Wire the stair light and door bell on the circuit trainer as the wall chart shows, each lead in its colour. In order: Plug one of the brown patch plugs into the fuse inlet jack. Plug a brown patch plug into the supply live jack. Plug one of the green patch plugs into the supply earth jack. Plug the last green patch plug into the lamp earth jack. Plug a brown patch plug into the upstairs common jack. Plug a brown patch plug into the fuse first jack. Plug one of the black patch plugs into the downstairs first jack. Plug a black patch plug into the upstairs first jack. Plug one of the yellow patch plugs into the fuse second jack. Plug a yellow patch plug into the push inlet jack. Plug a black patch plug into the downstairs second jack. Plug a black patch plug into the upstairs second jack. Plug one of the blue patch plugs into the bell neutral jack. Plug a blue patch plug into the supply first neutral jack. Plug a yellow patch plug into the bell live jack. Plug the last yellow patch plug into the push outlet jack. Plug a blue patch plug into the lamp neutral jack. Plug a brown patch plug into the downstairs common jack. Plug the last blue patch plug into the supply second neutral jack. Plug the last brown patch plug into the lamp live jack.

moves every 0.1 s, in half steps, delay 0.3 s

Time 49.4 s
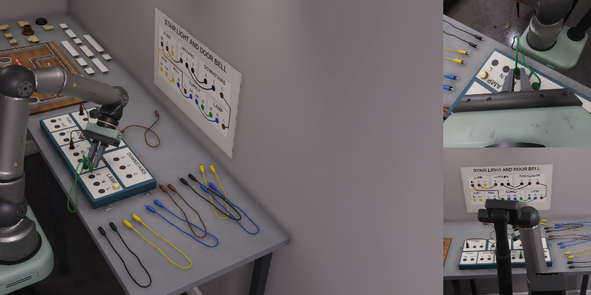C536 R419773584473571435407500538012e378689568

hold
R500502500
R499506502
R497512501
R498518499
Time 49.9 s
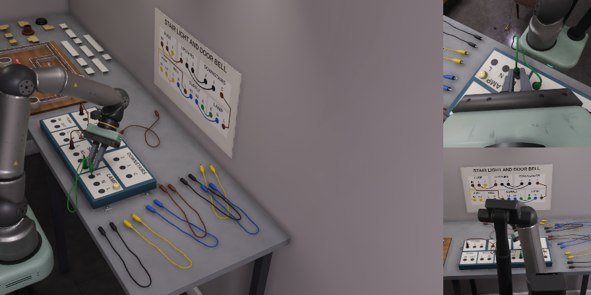C536 R419773585473571434407500538012e378689568

R500518500
R500518500
R500524500
R500526500
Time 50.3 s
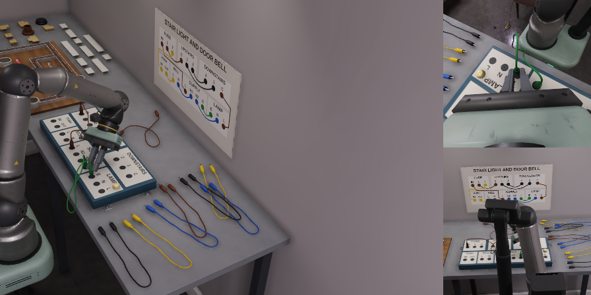C536 R419776585473570434407500538012e378689569

R500522500
hold
R500510500
R500502500
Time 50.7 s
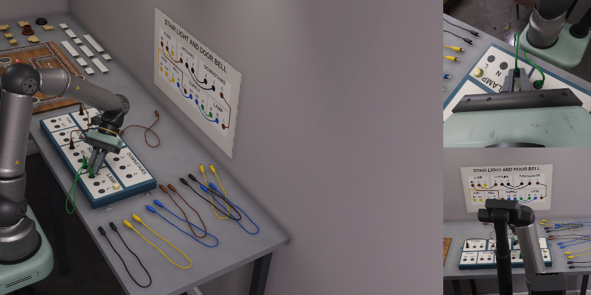C536 R419779585473569433407500538012e379690572

hold
R500500500
hold
hold
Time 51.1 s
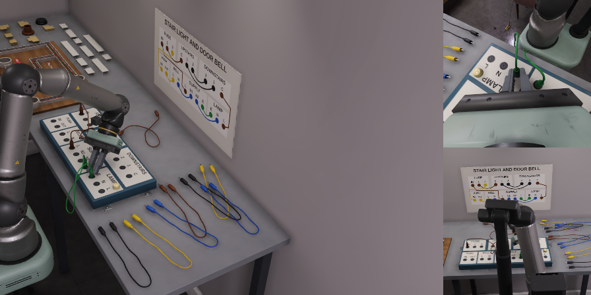C536 R419779585473570434407500538012e379690571

R499500502502500501514
hold
hold
hold
R503496503
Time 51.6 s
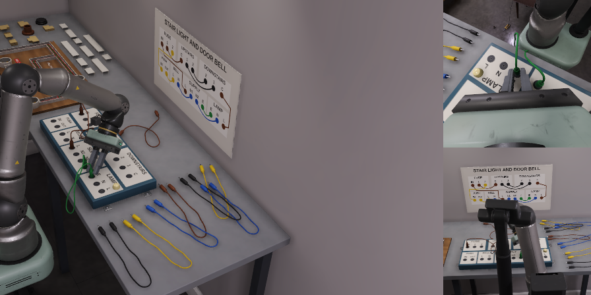C536 R419779585473570434407500538026e379690571

R504486510
R509472521501500498500
R511456531503500497500
R514446534513500495500
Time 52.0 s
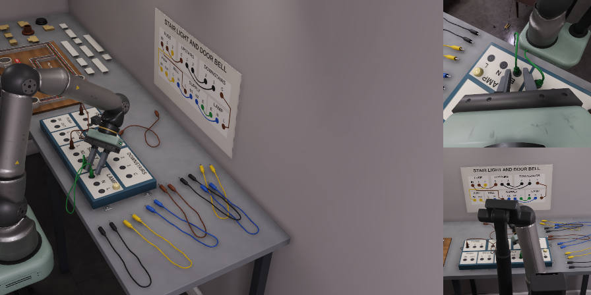C536 R420777586473571435407500538026e379690571

R512442529524500490500
R510444522529500488500
R509448519529500488500
R506456516524500490500
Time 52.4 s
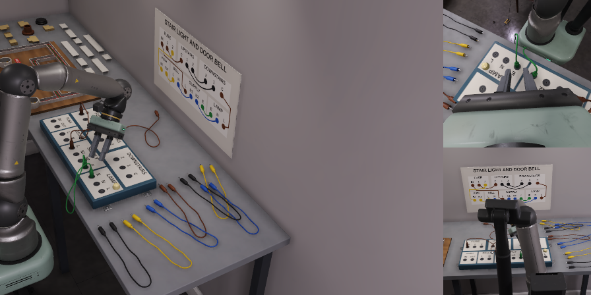C536 R422766593477578442407500538026e377688566

R502470510518500494500
R503484508510500496500
hold
hold
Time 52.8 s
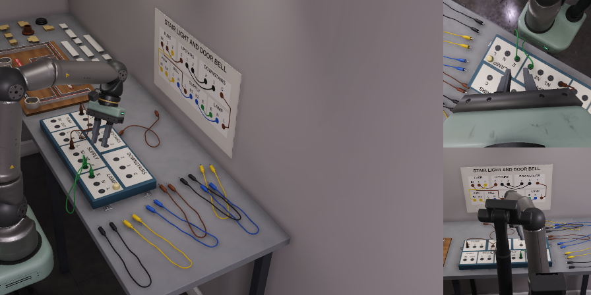C536 R424756596483589458407500537026e374686556

R500500500
hold
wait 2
B500504500
B500516500
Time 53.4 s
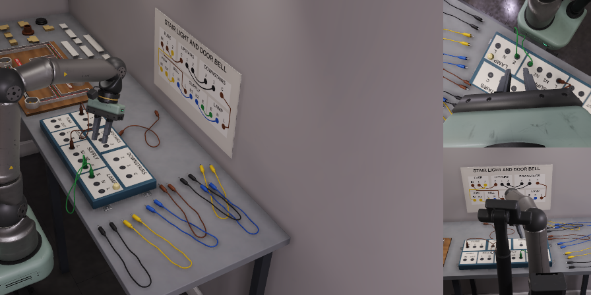C536 R424756597484590459407500538026e374686555

B500532500
B501545500
B501551500
B500549500
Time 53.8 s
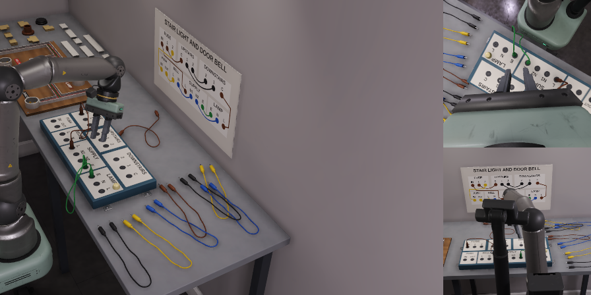C536 R420756602483590459407500538026e370686561

B500540500
B500526500
hold
hold
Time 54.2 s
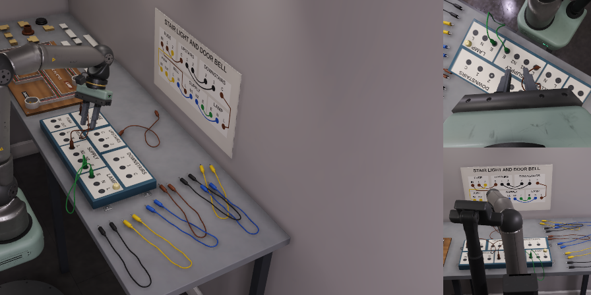C536 R409756620484590459407500537026e359686578

R503500499 B500500500
R503500508503492499500
R506500516505482498500
R514500523512466498500
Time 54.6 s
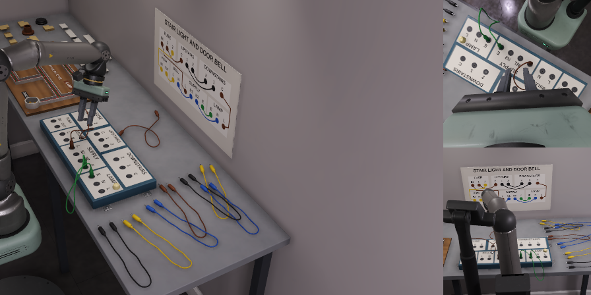C536 R407756623484590459407500537026e357686581

R518500534517450496500
R521498537520440498500
R521498537522436500500
R522500540523434503500
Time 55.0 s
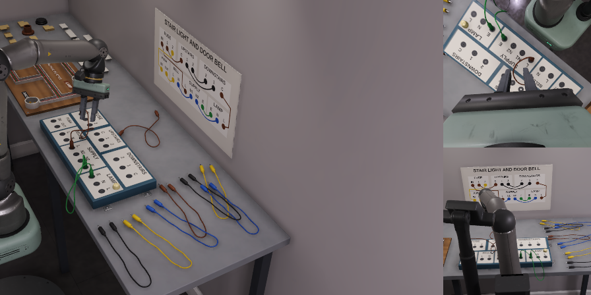C536 R410756628495593464401500513026e356686580

R520500539522434505500
R521498537520434509500
R521498537520434510500
R521500537519434512500
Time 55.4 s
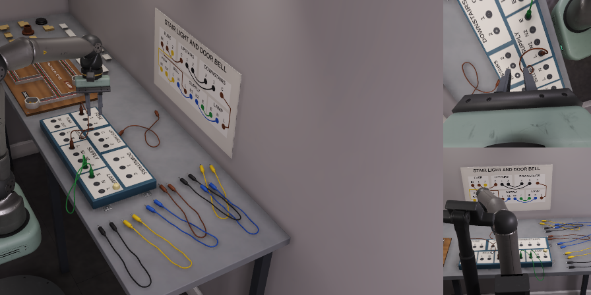C536 R415755636507598481407500464026e355685577

R521500537517434516500
R523500538514434519500
R521500537511434520500
R522502535509434519500
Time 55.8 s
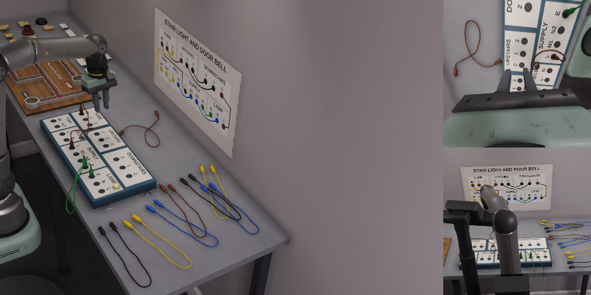C536 R419755644503600498436500423026e357686580

R522502535507434520500
R522506535504434521500
R523508533501434522500
R524512532499434523500
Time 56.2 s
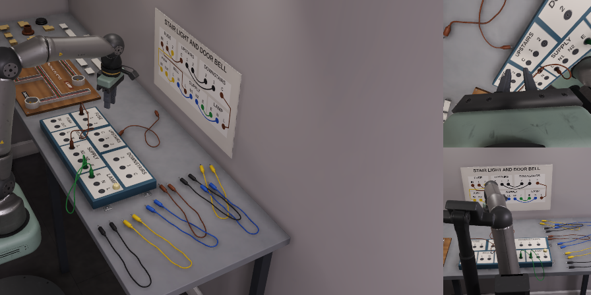C536 R425755654486599502487500401026e365689591

R524516532495434522500
R522522531491434520500
R519526527490434520500
R517532522488434519500e542560565
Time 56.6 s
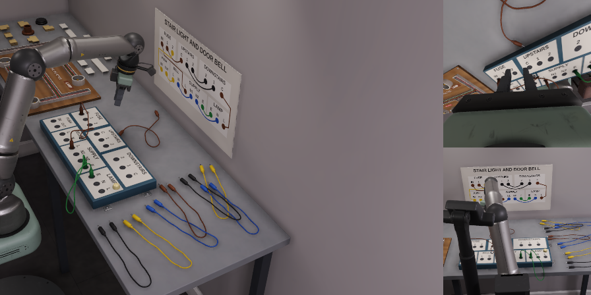C536 R430758660472596491531500405026e378698606

R515536517486434518500e533560561
R512540514485436515500e521554552
R510538506485442511500
R505530504486454507500
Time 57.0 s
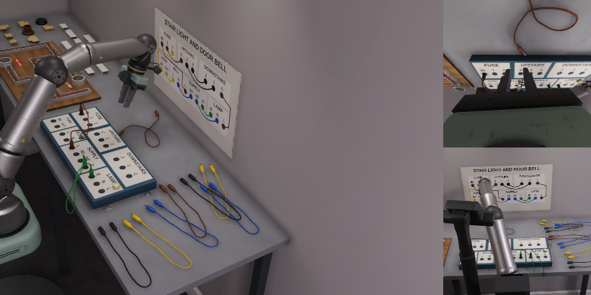C536 R434764665469589467574500432026e388711620

R502520501491470505500
R502512501496484500500
R500506500498494499500
R500502500
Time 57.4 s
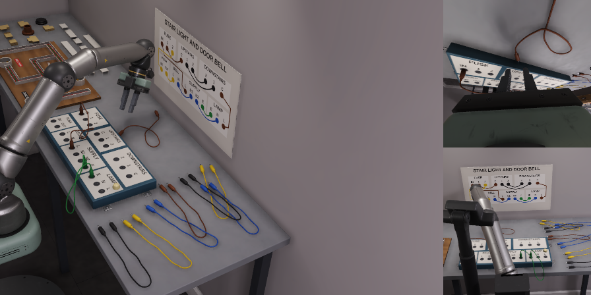C536 R435771666479583449592501462026e389718627

hold
hold
R495506491495500502500
R491512481490498504500
R487522469482498507500
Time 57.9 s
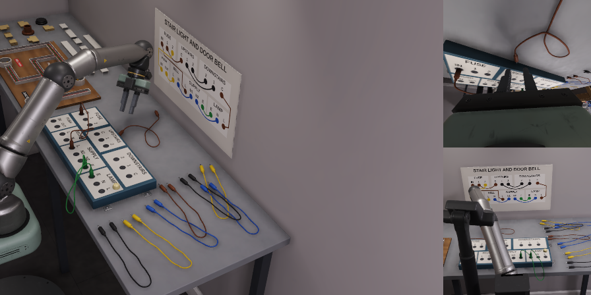C536 R435772666480583448594500465026e389718628

R485530459477498508500
R487534469482498506500
R490532483490498504500
R497534492
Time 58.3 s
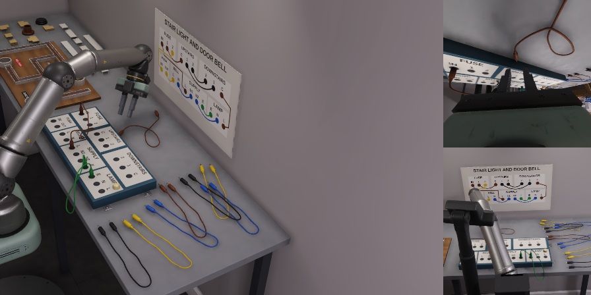C536 R433777659477575437594500466026e388718628

R499532497
R498530499
R498528499
R498522499
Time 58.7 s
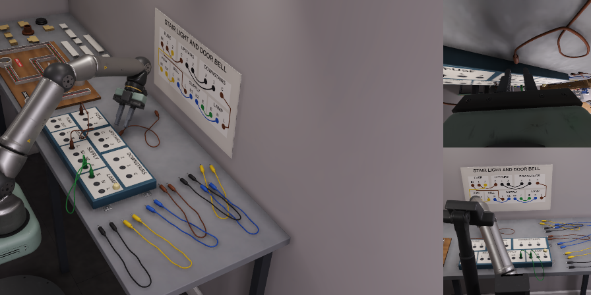C536 R431783657476571434594500467026e388719629

R500512500
hold
R500502500
R500500500500500500474
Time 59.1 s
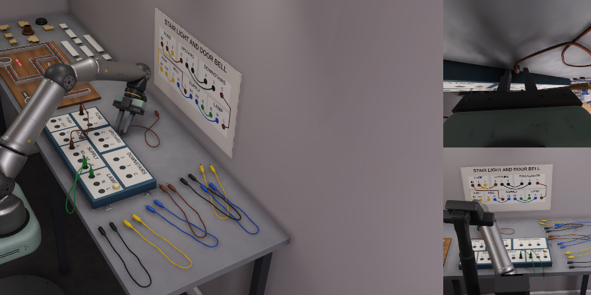C536 R431789657476571434594500467026e389720630

hold
R500500500
hold
hold
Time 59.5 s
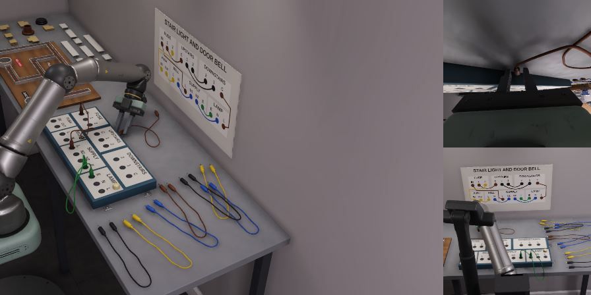C536 R431789657476571434594500467012e389720630

hold
R500488500505496498500
R500476500510492496500
R501462498522484494500
R501454498534478492500
R498446495541474491500
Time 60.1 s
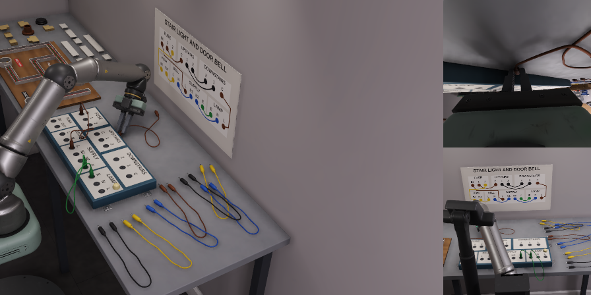C536 R431787657479573435595500469012e387717628

R497446497544470493500
R497444497545470495500
R493444495546470498500
R490446492548470500500
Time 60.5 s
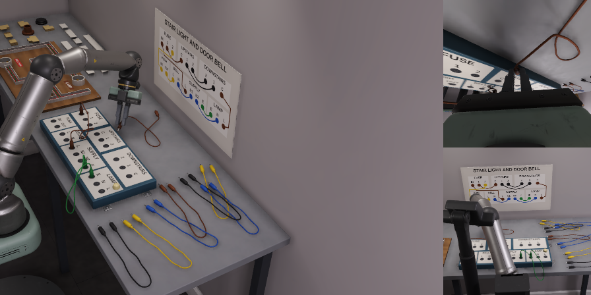C536 R431775656495590458599500489012e378701613

R486446487546470504500
R478452484545470506500
R470462479544470508500
R461478473543470512500
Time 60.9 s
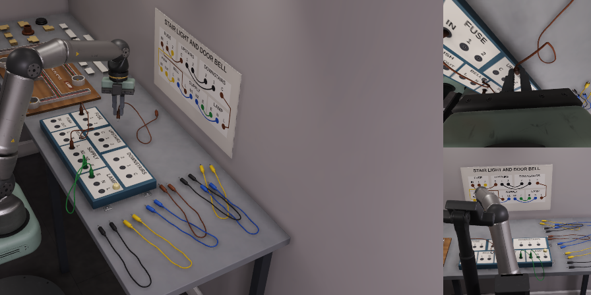C536 R429764655501599487600500510012e369690592

R457494469541470515500
R457512469542470518500
R460524470542470520500
R470536479539470521500
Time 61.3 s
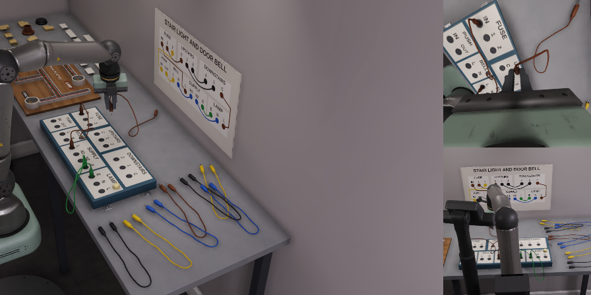C536 R421758649491597524594500535012e359685576

R478542486535472521500
R486544492531474519500
R493542497527478518500
R498534499520484515500
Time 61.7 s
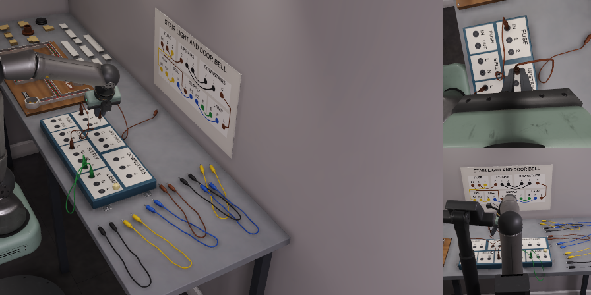C536 R414765644469583547584500555012e359685573

R498524499511490509500
R498512499
hold
hold
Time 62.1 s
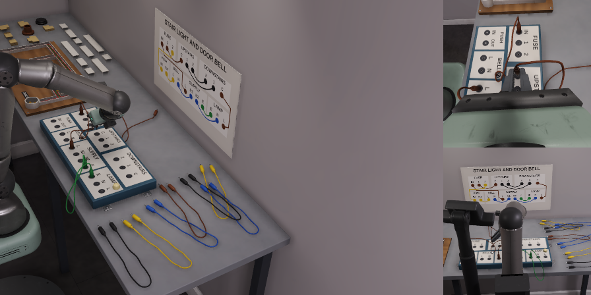C536 R413773643455571554576500565012e368687578

R501502498
R502506494
R502508494
R502510496
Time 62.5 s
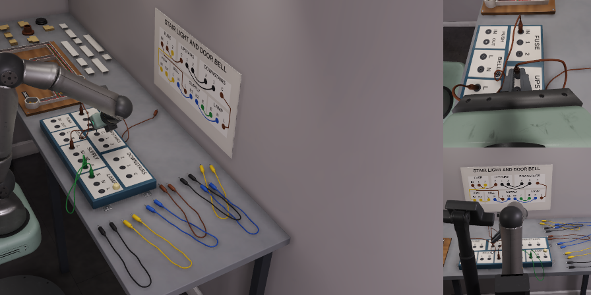C536 R412773643454571554576500565012e368687578

R501514498
R502516501
R502518501
R500526500
